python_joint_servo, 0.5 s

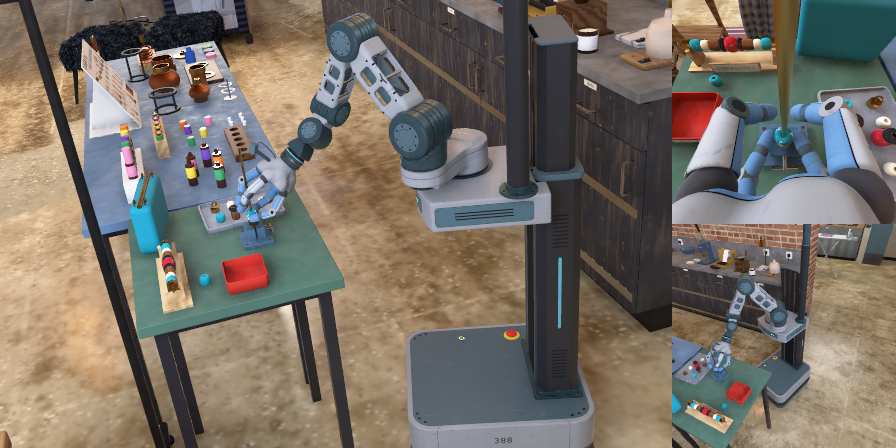R joints -55 93 34 127 -40 -13 83, 613 49 94, 75 22 -63, -23 -80 -55, 36, tips 0 -25 157, 25 0 156, 0 29 158, -30 0 158. Torso joints 572. Base. Camera 173 1872 1013, 10 -87 -47, -99 -5 -12
arm.servo_j([-0.959, 1.623, 0.587, 2.225, -0.706, -0.225, 1.444])
arm.gripper.move(0.036)
arm.move_thumb(0.000, -0.025, 0.157)
arm.move_index(0.025, 0.000, 0.156)
arm.move_middle(0.000, 0.029, 0.158)
arm.move_ring(-0.030, 0.000, 0.158)
torso.move(0.572)
base.move(0.000, 0.000, 0.000)

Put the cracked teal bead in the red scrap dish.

arm.servo_j([-0.956, 1.620, 0.513, 2.240, -0.698, -0.180, 1.483])
arm.gripper.move(0.021)
arm.move_thumb(0.000, -0.026, 0.158)
arm.move_index(0.026, 0.000, 0.157)
arm.move_middle(0.000, 0.022, 0.156)
arm.move_ring(-0.021, 0.000, 0.156)
